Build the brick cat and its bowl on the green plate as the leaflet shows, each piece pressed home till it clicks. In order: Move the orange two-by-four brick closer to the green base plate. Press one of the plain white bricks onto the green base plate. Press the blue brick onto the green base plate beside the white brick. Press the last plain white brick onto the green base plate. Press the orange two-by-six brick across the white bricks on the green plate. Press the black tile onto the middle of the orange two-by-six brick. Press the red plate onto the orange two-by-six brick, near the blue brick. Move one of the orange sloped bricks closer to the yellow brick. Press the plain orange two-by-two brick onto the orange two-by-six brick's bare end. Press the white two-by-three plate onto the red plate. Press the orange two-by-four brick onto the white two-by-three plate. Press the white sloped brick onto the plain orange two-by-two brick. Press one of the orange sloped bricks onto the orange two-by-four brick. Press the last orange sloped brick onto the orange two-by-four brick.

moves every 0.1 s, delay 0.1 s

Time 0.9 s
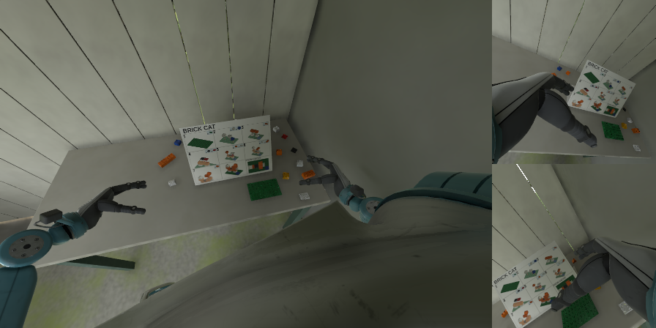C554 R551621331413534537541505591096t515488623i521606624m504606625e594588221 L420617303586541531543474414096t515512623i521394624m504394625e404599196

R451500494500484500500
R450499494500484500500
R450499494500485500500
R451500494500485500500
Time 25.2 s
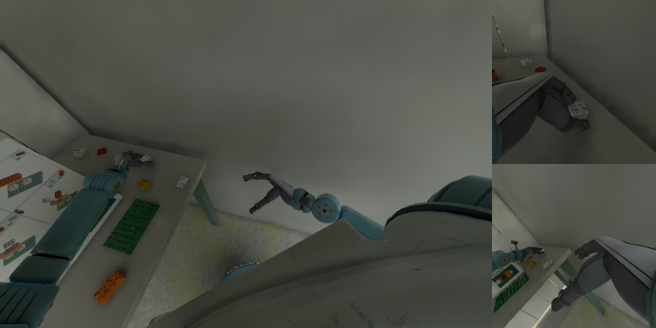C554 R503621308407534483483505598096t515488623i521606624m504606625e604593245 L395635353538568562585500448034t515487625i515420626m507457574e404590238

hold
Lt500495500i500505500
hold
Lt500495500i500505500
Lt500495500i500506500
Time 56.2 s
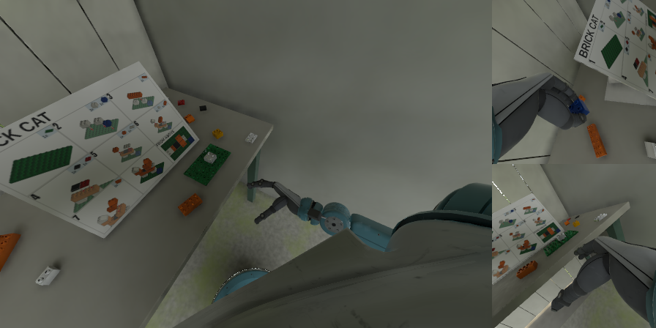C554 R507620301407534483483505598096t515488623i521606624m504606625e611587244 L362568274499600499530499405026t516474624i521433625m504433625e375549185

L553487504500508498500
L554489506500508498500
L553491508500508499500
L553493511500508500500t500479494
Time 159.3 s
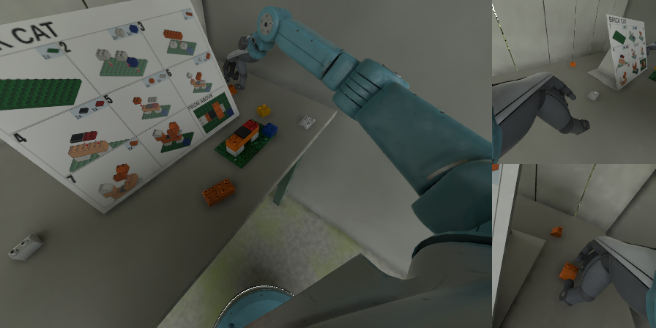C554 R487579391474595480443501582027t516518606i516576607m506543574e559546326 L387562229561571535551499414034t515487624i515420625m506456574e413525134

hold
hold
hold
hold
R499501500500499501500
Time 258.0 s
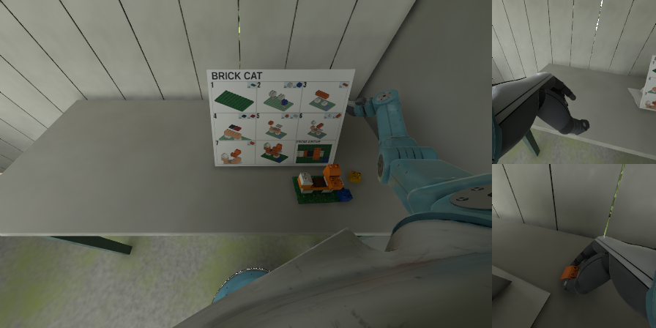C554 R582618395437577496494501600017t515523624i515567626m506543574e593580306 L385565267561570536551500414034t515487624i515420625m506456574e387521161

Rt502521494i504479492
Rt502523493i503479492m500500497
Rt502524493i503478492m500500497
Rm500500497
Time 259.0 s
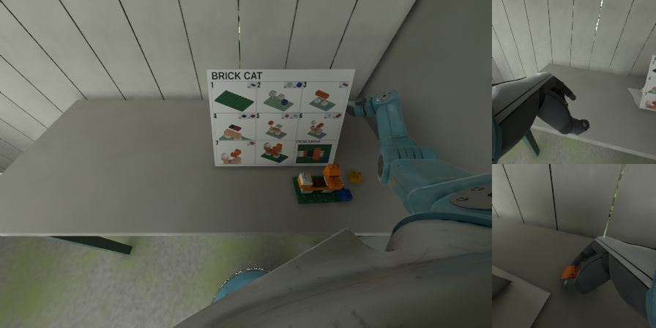C554 R582618395437577496494501600015t515524624i515565625m507544566e593580306 L385565267561570536551500414034t515487624i515420625m506456574e387521161

R500478500500499500500m500501498
R500471500
R500462500500499500500
R500455500500498500500
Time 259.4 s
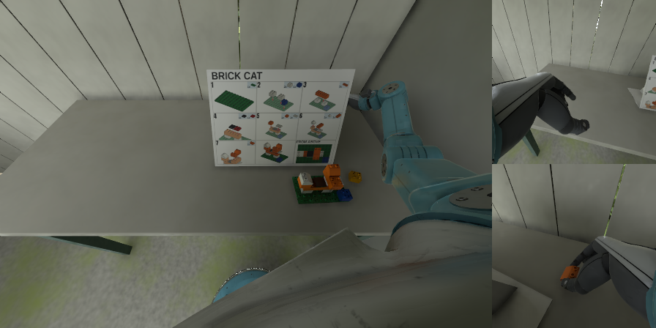C554 R582609395437577495493501600015t515524624i515565625m507544563e594578306 L385564267561570536551500414034t515487624i515420625m506456574e387521161

R500450499500497500500
R499448499
R498447498500497500500
R498447497500496501500
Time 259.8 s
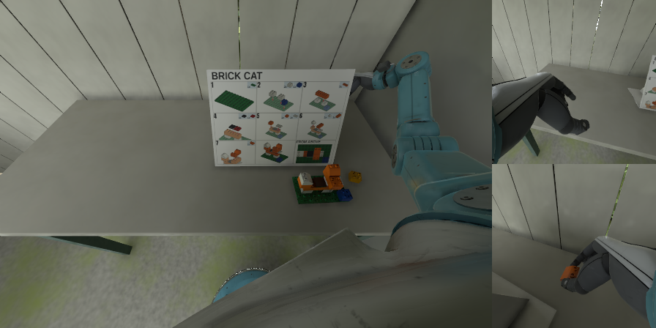C554 R582589395437578493490501600015t515524624i515565625m507545563e598572308 L385565267561570536551500414034t515487624i515420625m506456574e387521161

R497447495500496501500
R496448494500496500500
R494449491500496500500
R493450488500495500500
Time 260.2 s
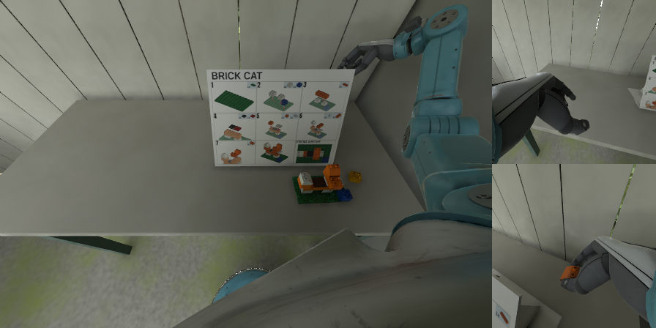C554 R580566393438578490485500599015t515524624i515565625m507545563e599562313 L385565267561570536551500414034t515487624i515420625m506456574e387521161

R491452483500495501500
R489455477500495501500
R487463468500494500500e514491491
R486473461500494500500e526495480
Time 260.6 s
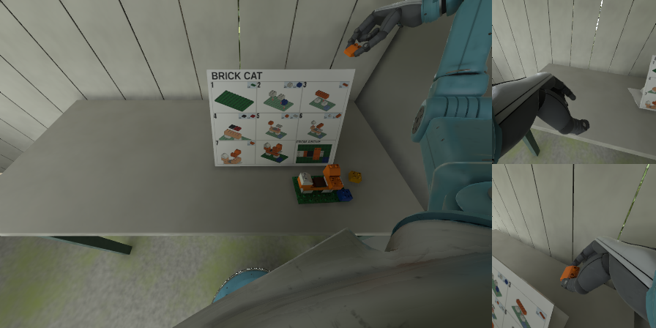C554 R577545385438577486478500598015t515524624i515565625m507545563e600553315 L385565267561570536551500414034t515487624i515420625m506456574e387521161

R485488455500494501500e531503471
R484501453500494501500
R486513453499494501500e512528475
R489523454499495501500e509533473
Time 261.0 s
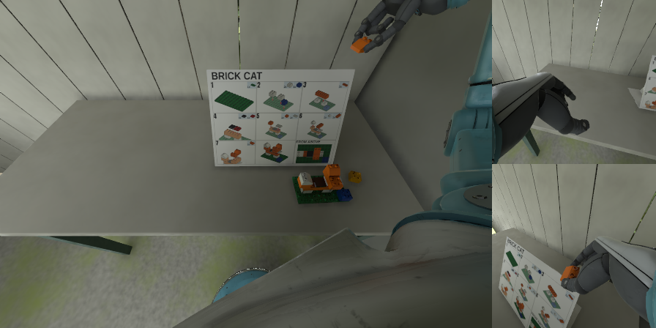C554 R570539367440578481470500595015t515524624i515565625m507545563e610555305 L385564268561570536551500414034t515487624i515420625m506456574e387521161

R492530457499495501500e509534468
R494534460500496500500e505534468
R495538464500496500500e502534466
R496541467499496500500e501532462
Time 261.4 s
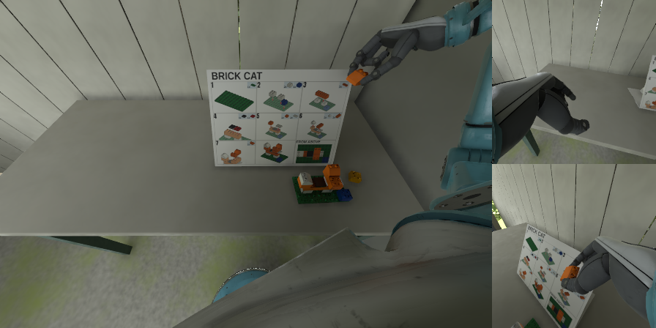C554 R566550348441578478464500593015t515524624i515565625m507545563e613570293 L385565268561570536551500414034t515487624i515420625m506456574e387521161

R498541472499497500500e499528462
R499539478500497500500e494527467
R499537484
R499533489499498500500
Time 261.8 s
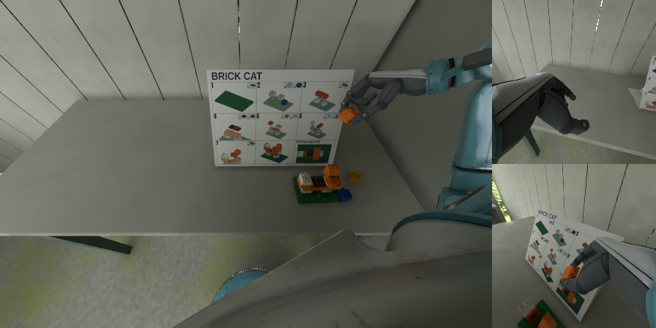C554 R565568336442578475460500592015t515524624i515565625m507545563e612583278 L385565268561570536551500414034t515487624i515420625m506456574e387521161

R500527493499498500500
R500522496
R500517498500499500500
R500512499
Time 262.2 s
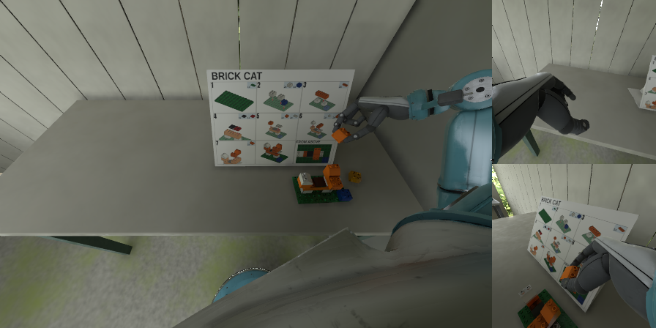C554 R565580332443577473458500591015t515524624i515565625m507545563e608590270 L385565268561570536551500414034t515487624i515420625m506456574e387521161

R500507500
hold
hold
hold
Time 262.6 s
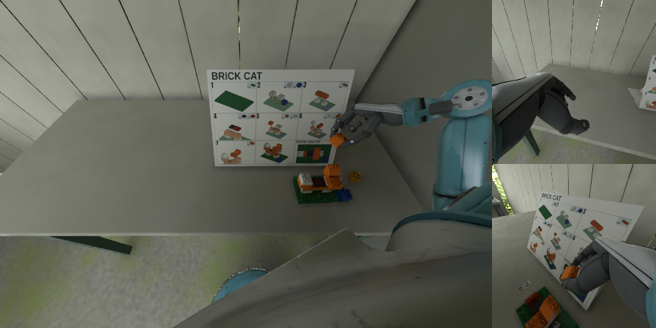C554 R565583332443577473457500590015t515524624i515565625m507545563e607591268 L385565268561570536551500414034t515487624i515420625m506456574e387521161

B499502497
B497509488
R500499499 B494517475
B491526462
B489534452
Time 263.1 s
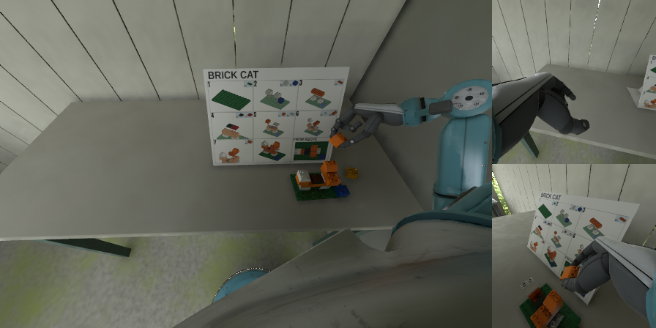C554 R565583332443577473457500590015t515524624i515565625m507545563e607591268 L385565267561570536551500414034t515487624i515420625m506456574e387521160

B487541443
B486546435
B485549430
B484551428
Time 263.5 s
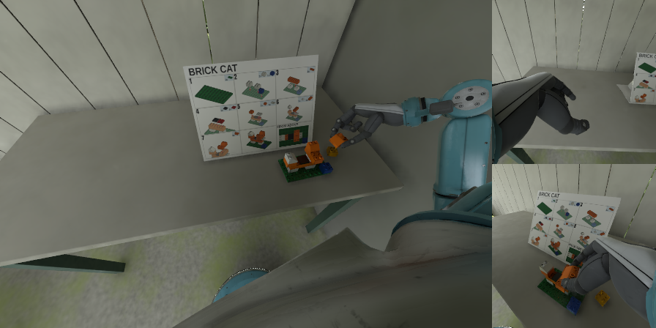C554 R565583332443577473457500590015t515524624i515565625m507545563e607591268 L385565268561570536551500414034t515487624i515420625m506456574e387521161

B485551427
B485549429
B486546434
B487542441
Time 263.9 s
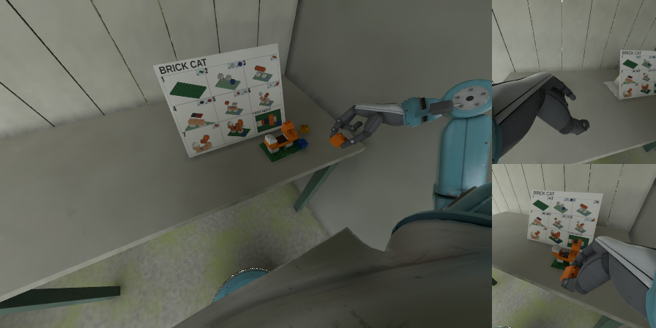C554 R565583332443577473457500590015t515524624i515565625m507545563e607591268 L385565268561570536551500414034t515487624i515420625m506456574e388521161

B489536449
B491528459
B493520471
B496511484
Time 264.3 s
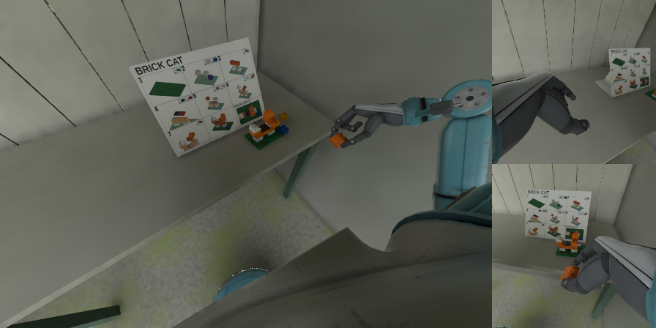C554 R565583332443577473457500590015t515524624i515565625m507545563e608591268 L385565268562570536551500414034t515487624i515420625m506456574e388521161

hold
hold
hold
hold
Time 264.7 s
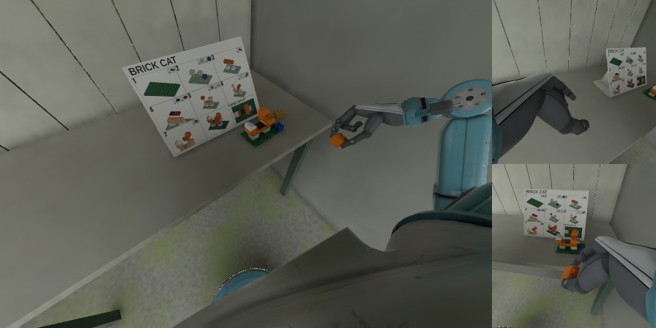C554 R565583332443577473457500590015t515524624i515565625m507545563e608591268 L385565268561570536551500414034t515487624i515420625m506456574e388521161

hold
hold
R496501504500503500500
R492501508500506500500
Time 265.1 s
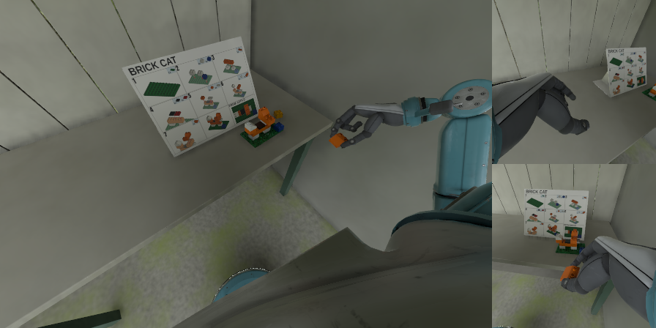C554 R565583332443577473457500590015t515524624i515565625m507545563e607591268 L385565268561570536551500414034t515487624i515420625m506456574e387521161

R487502513500510500500
R483503516500513500500
R482504518500516500500
R481504519500518500500
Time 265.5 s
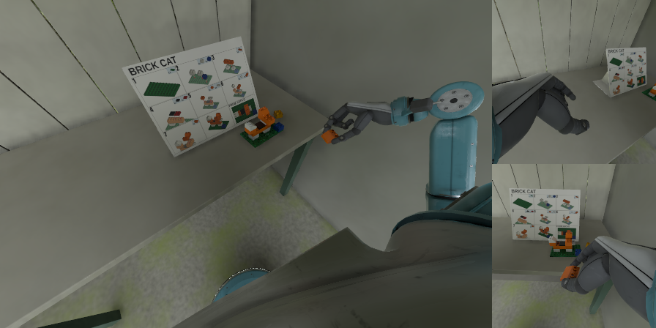C554 R560584338440577481470501595015t515524624i515565625m507545563e606592269 L385565268561570536551500414034t515487624i515420625m506456574e387521161

R481503518501519501500
R481503518501520501500
R481504518500520500500
R480505518500519500500
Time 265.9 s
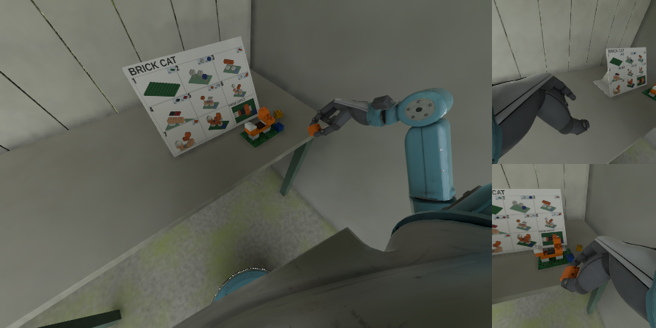C554 R551585346436577498497500600015t515524624i515565625m507545563e602595270 L385565268561570536551500414034t515487624i515420625m506456574e387521161

R480504519500519500500
R481504519500519500500e478509516
R481504518500519500500e475510517
R480505518500519500500
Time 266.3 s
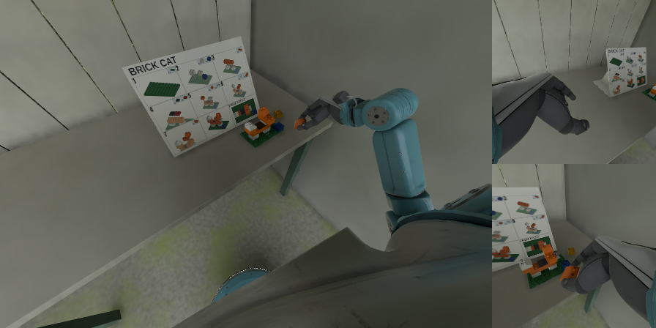C554 R543587355438577515525501597015t515524624i515565625m507545563e595598276 L385565268561570536551500414034t515487624i515420625m506456574e387521161

R480505519500519500500
R481505519500519500500t501524492i504479493
R481505518500520500500
R480505518501519500500
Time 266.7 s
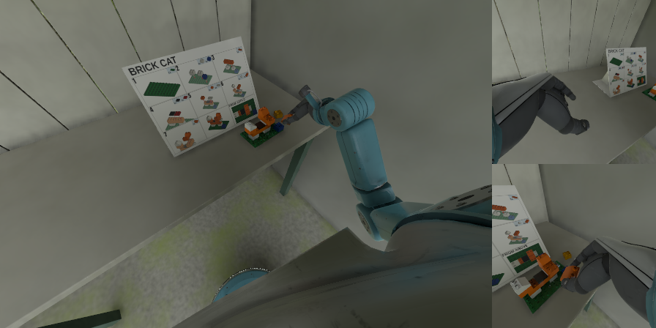C554 R535589363445577532551501586015t515525624i515565625m507545563e583602284 L385565268561570536551500414034t515487624i515420625m506456574e387521161

R480506519500518500500
R480507519500516500500
R482507517500512499500
R485507513500509499500
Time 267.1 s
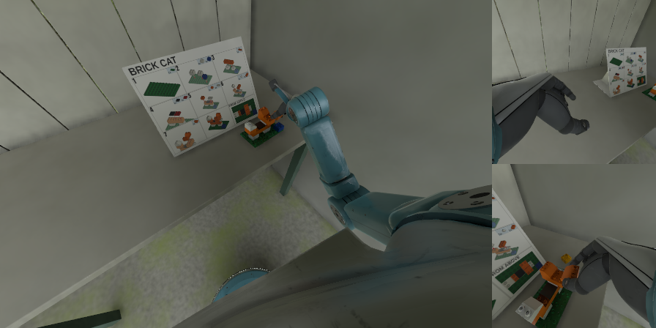C554 R526592372455577545572502570015t514526624i517566626m507545563e567603291 L385565268561570536551500414034t515487624i515420625m506456574e387521161

R491507509501505500500t503522493i502477492
R496507505501502500500
R499505502500501500500
hold
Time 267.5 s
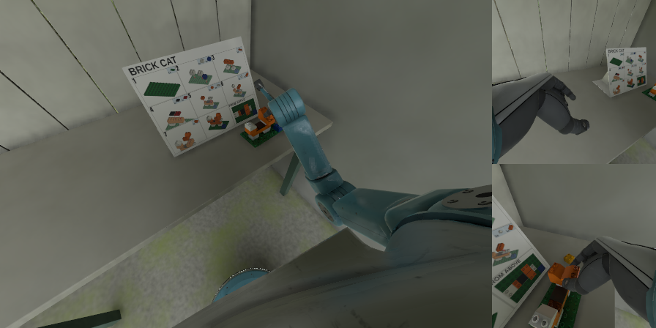C554 R522595376459577549578501563015t514526624i515566625m507545563e561602293 L385565268561570536551500414034t515487624i515420625m506456574e387521161

R500501500
hold
hold
Rt504523493
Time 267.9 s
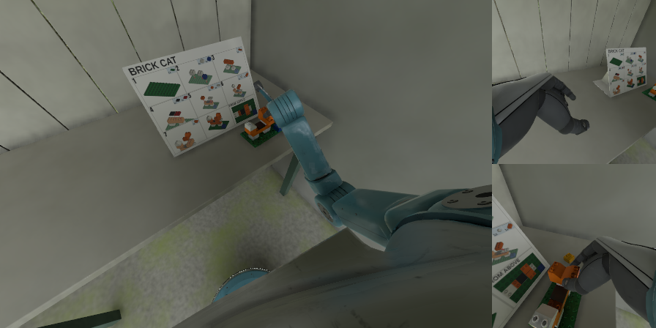C554 R522596376460577549578501563015t514526624i515566625m507545563e561603293 L385565268561570536551500414034t515487624i515420625m506456574e387521161

hold
hold
R500501501500501501500
R500502502501502502500
